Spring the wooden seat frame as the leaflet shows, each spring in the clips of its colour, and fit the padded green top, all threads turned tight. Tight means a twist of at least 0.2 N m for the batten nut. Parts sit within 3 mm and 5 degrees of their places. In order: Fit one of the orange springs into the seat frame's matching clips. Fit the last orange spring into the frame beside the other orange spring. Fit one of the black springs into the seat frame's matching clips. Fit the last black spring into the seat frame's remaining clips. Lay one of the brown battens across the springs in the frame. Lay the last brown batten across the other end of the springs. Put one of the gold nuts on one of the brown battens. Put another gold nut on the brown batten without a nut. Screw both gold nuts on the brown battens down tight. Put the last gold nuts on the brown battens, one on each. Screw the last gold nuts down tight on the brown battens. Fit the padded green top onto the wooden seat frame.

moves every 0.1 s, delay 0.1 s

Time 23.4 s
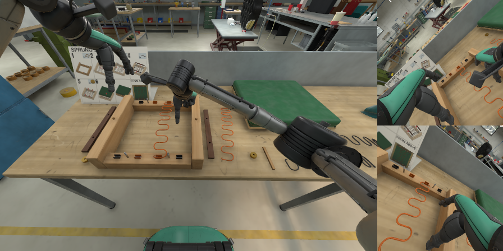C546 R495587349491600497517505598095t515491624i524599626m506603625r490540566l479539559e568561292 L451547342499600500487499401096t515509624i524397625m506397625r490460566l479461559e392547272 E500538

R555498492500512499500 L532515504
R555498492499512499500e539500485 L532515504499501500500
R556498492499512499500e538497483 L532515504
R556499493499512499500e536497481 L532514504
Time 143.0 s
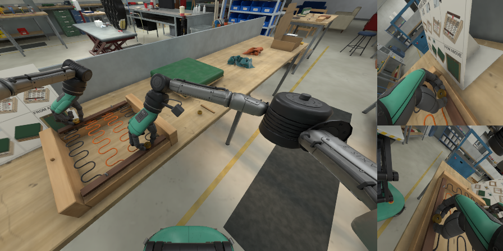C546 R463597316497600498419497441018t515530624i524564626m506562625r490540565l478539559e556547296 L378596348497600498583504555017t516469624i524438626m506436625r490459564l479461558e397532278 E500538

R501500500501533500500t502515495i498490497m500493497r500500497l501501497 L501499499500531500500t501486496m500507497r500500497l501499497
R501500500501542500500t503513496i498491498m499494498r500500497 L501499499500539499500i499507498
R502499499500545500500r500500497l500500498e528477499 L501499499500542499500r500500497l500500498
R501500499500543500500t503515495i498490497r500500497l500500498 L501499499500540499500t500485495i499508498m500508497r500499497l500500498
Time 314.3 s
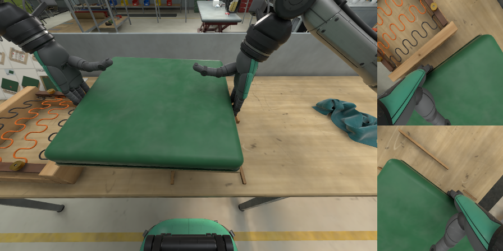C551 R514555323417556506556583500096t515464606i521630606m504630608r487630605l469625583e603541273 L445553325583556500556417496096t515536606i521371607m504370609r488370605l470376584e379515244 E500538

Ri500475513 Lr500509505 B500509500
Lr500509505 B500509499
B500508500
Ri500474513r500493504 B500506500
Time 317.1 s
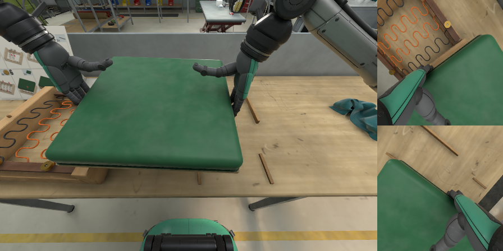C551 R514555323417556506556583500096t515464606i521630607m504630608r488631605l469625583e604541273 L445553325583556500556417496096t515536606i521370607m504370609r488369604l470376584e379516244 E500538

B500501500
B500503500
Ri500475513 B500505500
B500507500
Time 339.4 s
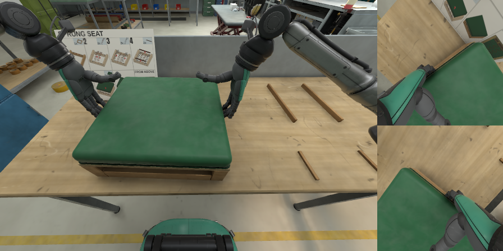C550 R517564333417555503555583501096t515464606i521630607m503631608r488631605l469625583e602546279 L442564334583556502556417496096t515536606i521370607m504370608r487369605l470376584e381518253 E500538

R496503503 L505505501i500504502
R496503502m503494504
hold
L506503500
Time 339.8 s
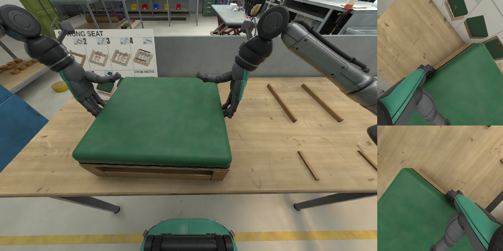C550 R517565333417555503556583501096t515464606i521630607m504631608r488631605l469625583e601546279 L442565334583556503556417496096t515536606i521371607m504370608r487369605l470376584e381519253 E500538

hold
Li500503502
R498500501m502493504 L503501500
R502498501 L500499500
R505498501 L496498501i500502502
R509498501 L492499501m500506504
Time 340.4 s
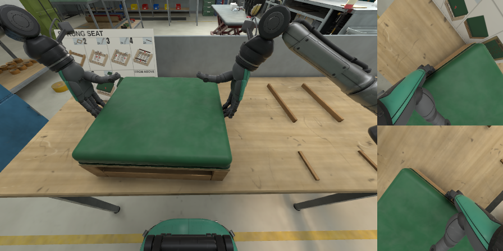C550 R517564333417555502555583501096t515464606i521629607m505630609r488631605l469625583e602546278 L441565334583555502555417497096t515536606i521372608m504371609r487369605l470376584e380519253 E500538

R508499500 L493499500500500498500i500499500
Ri499502499m499501499 Li500498498m501501501
Ri499503498m498505497 Li500498498m500495497
Ri499503498m498506497 Li500498499m500494496
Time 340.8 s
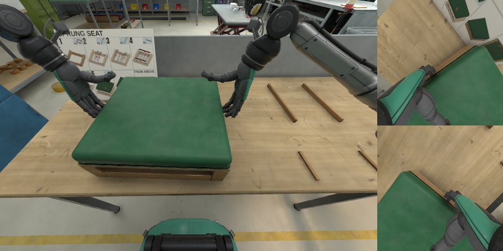C550 R520564333415553502553584502096t515464606i522626609m506625612r488631605l469625583e604546277 L439564334584553502554416497096t515536606i521372608m504376613r487369605l470376584e380520252 E500538

Rm499504498 L499500500
hold
Lm500499499
L500500500
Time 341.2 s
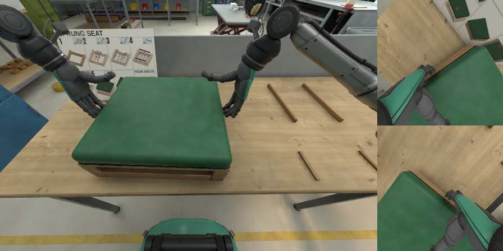C550 R520564333415553502553585502096t515464606i521629607m504630608r488631605l469625583e604546276 L439564334585553502553415497096t515536606i521370607m504370608r487369605l470376584e380520251 E500538

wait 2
R497495489500502500500 L502494495500502500500
R494491481500504500500e506494496 L505490492500504500500
R492492485 L507491493
R491496494 L508497496e502494501
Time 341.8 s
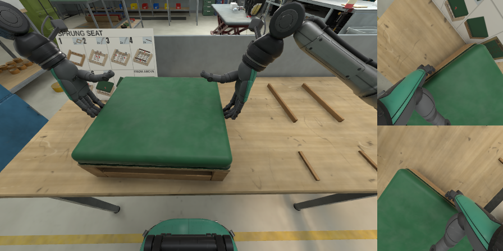C550 R519562329415553505553585501096t515464606i521629607m504630608r488631605l469625583e605545275 L440562332585553500553415495096t515536606i521370607m504370608r487369605l470376584e379519251 E500538

R492499500500500500500 L507500500e502495502
R494500501 L506500501
R495500502 L505500501
R496500503m500496502 L504500502i501503501m500503502
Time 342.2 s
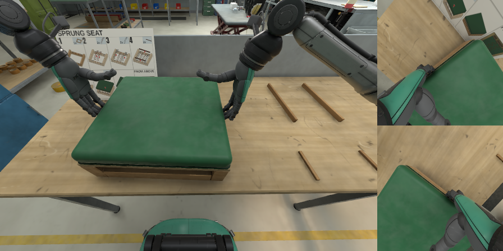C550 R516561328416554506554584500096t515464606i521632605m504633606r488632604l469625583e604544277 L442561331584554499554416495096t515536606i520368606m504367606r487369604l470376584e380518252 E500538

R497501504r500499500 L503501503i501504502m500504503
R497501505i501496503m501494503 L503501504r501501500
R497500506501499502500 L503500504i501504503m501505504
R497500505i502495504m502494504r500498501 L503500504i502504503m502506504
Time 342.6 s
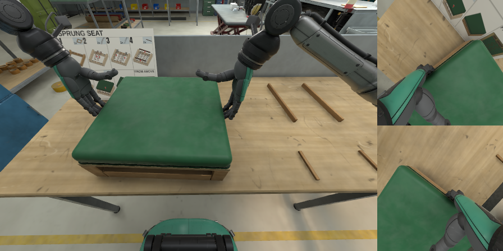C550 R516561329416555506555584500096t515464606i520632605m503633606r488632604l469625583e603544278 L442562332584555499554416495096t515536606i520368605m503367606r487369604l470376584e381517253 E500538

R497501504m502493504 L503502503i502505504
R497502503i502495504 L503503502m503507504
R497502502i502495504m503493505r500499501 Lm503507504
Ri502495504 Li501505504m503507504
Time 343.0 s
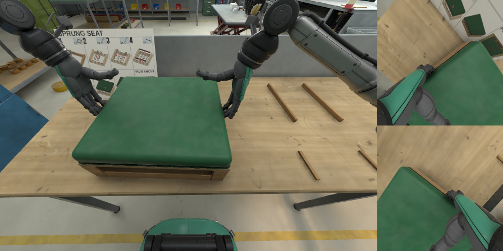C550 R516562330417555506555584500096t515464606i520631606m503632607r487630604l469625583e603544278 L442562333584555499555416496096t515536606i521369606m503368607r488369604l470376584e381517253 E500538

Ri502495504m503493505 Li501505504m503507504
Ri502495503r500501500
Lm503507504
R496501503 L505501502
R497500504501498503500i501495503m503493504 L506501502501500498500m502508504
R498500505 L507501502
R498500504 L507501502501500497500
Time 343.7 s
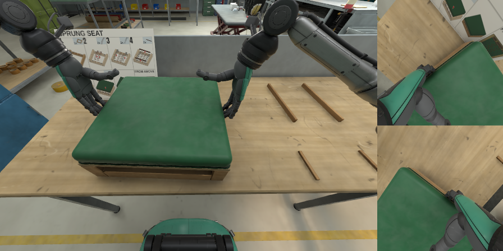C550 R517562331417555505555583500096t515464606i521629607m504631608r487631605l469625583e603544278 L442562333583556500556417496096t515536606i521370607m504369607r488369604l470376584e381517254 E500538

R498502503m502493503 Li502505504
L506503501i502506504
R497502502 Lm503509505
R497502502i501497503
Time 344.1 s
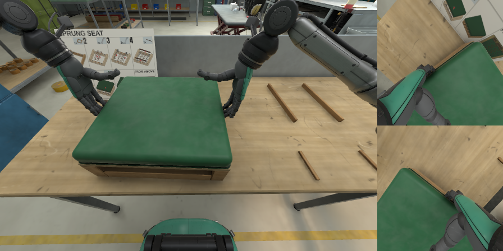C550 R517562332416555505555584501096t515464606i521629607m504630608r487631605l469625583e603544278 L442563333583556501556417496096t515536606i521369607m504369607r488369604l470376584e381517254 E500538

hold
Ri501498502
hold
R497501503m501496503 L507501502
R497501504500498502500i501498501m501496502 L507501502500500496500i501505504
R497501505 Lm502509506
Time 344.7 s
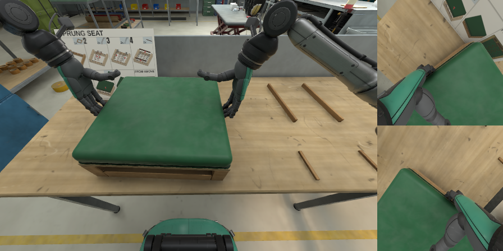C550 R517563332417555504555583501096t515464606i521629608m504629608r487631605l469625583e603544278 L442563334583556501556417497096t515536606i521370607m504369607r488369604l470376584e381517254 E500538

R498501505 L507502502
R498502503 L507503502
R498503502m502496503 L507504502
Li500506503
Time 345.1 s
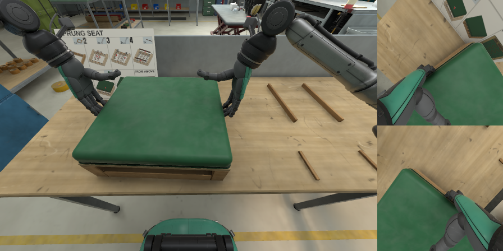C550 R517563333417555504555584501096t515464606i521629607m504629608r487631605l469625583e603545279 L442563334583556501556417497096t515536606i521370607m504369608r488369604l470376584e382517254 E500538

hold
Ri500498501m501497502
Lm502510505
R498501500 L506501500
R502499493501500503500i500499501 L499500495501502496500
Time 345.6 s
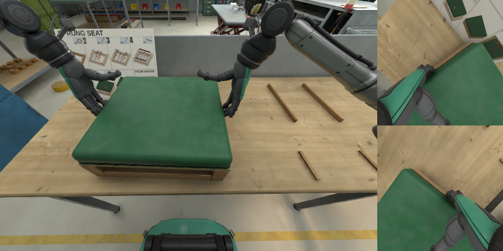C550 R517563333417555504555583501096t515464606i521629607m504630608r487631605l469625583e603545278 L442563334583556501556417497096t515536606i521371607m504369608r488369604l470376584e382517254 E500538

R505495487501501502500 L491495491
R504483489 L492478493m500508504
R501471495500501501500i500501500m499499501 L497463496500501497500i500499500m499504502
R495468499i500501499m499502499 L506462499i500496498m498500501e504488502
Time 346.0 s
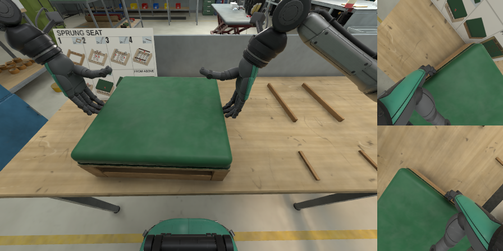C550 R518557329416554505554584501096t515464606i521629608m505627610r487631605l469625583e604543277 L439555331584554500554416495096t515536606i522375610m506377612r488369604l470376584e380517251 E500538

R488472501m499503498 L513470500i500495497m498499500e506486505
R481483502m499501499 L520482500m499500500
R477494501 L522494499500500500500m499495497
R482505500 L517504499m500494497
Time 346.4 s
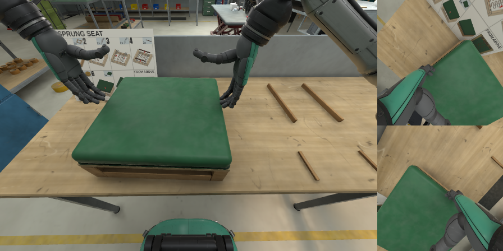C550 R512549329416553505553585501096t515464606i522629607m504630608r487631605l469625583e600540281 L445547331585553499553415495096t515536606i522371607m504375612r488369604l470376584e382514253 E500538

R489510500 L510509500m500496497
R496512500 L505512500m500498498
R499510500 L502511499
R499511500 L500508500
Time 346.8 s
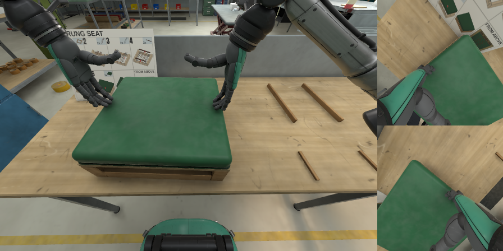C550 R509552330416554505554584501096t515464606i522629607m504628609r488629605l469625583e597541283 L449551331585553500553416495096t515536606i522370607m504370608r488369604l470376584e382514254 E500538

R498511500m500503499 L500507501
R498511501i499502499m499505498r499504498 L500507501i499499500r499499500
Ri498503499 Li499499499m500497499r499498500
Ri498504498m499507497r499506497 Li499498499
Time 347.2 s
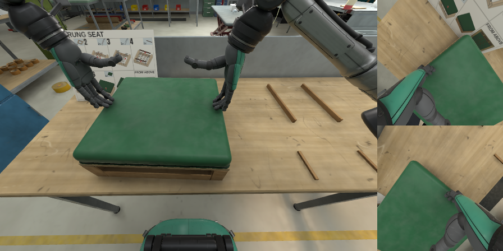C549 R509553330417556505556583502096t515464606i522627608m504626610r488627606l469625583e596541284 L449552332584555500555416494096t515536606i522372608m504372609r488371605l470376584e382514255 E500538

Rr499507496 Lm499496499r499497499
Ri498505497m499508496 Li499497498m499495498r498496498
Rm499509496r499508495
R499509501i498505497m500509496 L500504501m499494498r498495498
R499500501i498505496m500510495r499508495 L500496501i499496497
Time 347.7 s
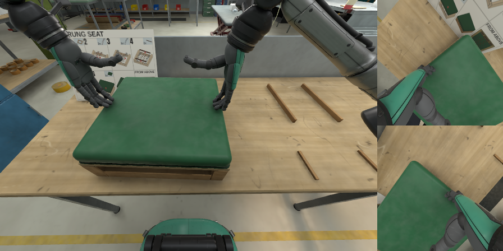C550 R509552330417556506556583502096t515464606i522628608m504627609r488628606l469625583e596540284 L449552331583555500555417494096t515536606i521372608m504372609r488371606l470376584e383514255 E500538

R500488500i498505496r499509494 L499484500m499494498r498495497
R504473493m499509495 L496469493i500499500
R508460483i501499501m500501499r500499501e508481496 L494459484i500502501m500501500r500501500e497491488
R510457476i501497503m500495503r501495503e512472492 L492457477m501503501r501503501e496491485
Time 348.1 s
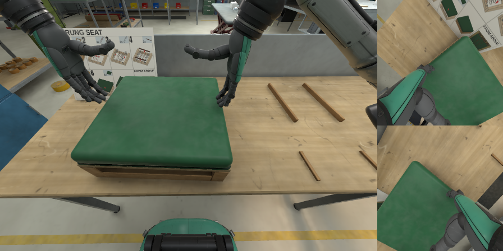C550 R509544327416554505554584501096t515464606i520633604m504637605r487637600l469625583e596538283 L448542328584554500554416495096t515536606i521368606m503366607r486366603l470376584e382513253 E500538

R510461475i501497502m500494503r501495504e514469489 L491460475
R508468480e512472489 L492468480
R505477485m500498501e508478491 L494478486m500501500
R503487492r500499500e504488495 L497488493
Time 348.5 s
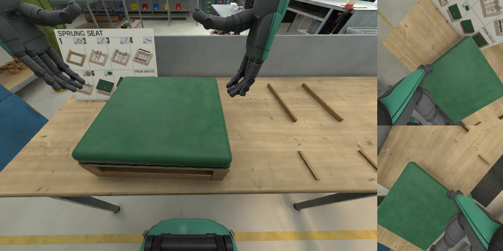C550 R513529318415553506553585501096t515464606i521630607m504631607r488632604l469625583e601526280 L445527320584553500553416495096t515536606i521370607m504369608r487369604l470376584e381510248 E500538

Re502497498
hold
hold
L500500500
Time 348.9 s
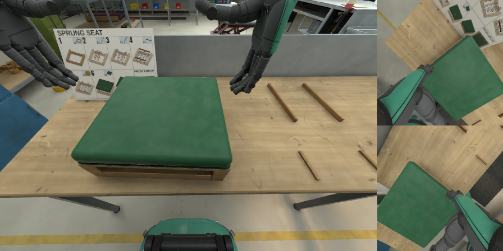C550 R513527317415553505553585501096t515464606i521630607m504631608r488631604l469625583e602523278 L444525318585553500553415495096t515536606i521370607m504370608r487369604l470376584e380510246 E500538

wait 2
R499501500 L501500500
hold
R500501500
hold
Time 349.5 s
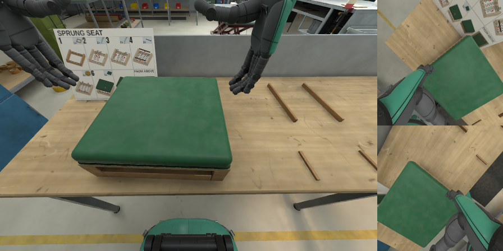C550 R513527317415553505553585501096t515464606i521630607m504631608r488631604l469625583e602523278 L445525318585553500553415495096t515536606i521370607m504370608r487369604l470376584e380510247 E500538

hold
hold
hold
hold
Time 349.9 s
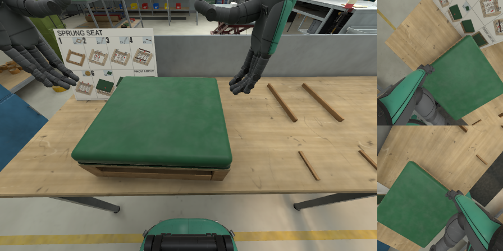C550 R513527317415553505553585501096t515464606i521630607m504631608r488631604l469625583e602524278 L445525318585553500553415495096t515536606i521370607m504370608r487369604l470376584e380510247 E500538

hold
hold
hold
hold
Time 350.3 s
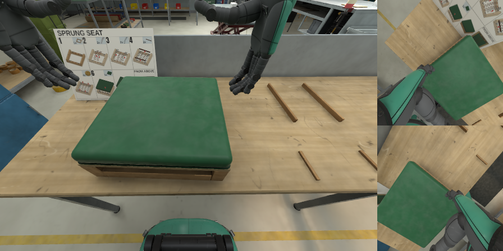C550 R513527317415553505553585501096t515464606i521630607m504631608r488631604l469625583e602524278 L445525318585553500553415495096t515536606i521370607m504370608r487369604l470376584e380510247 E500538

done
